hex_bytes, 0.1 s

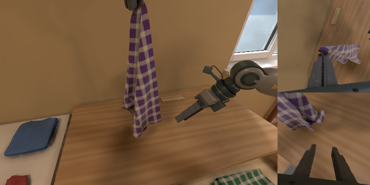R 180 369 397, -52 83 20, 75 33 58, 41. L -22 -23 421, 7 82 56, 64 39 -66, 2. Base. Head -6 32. Camera 1400, 0 53 85, 100 0 0

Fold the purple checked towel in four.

82E7F57F88468447ABAE17FB7EA7E080480373EFFF800800800800800
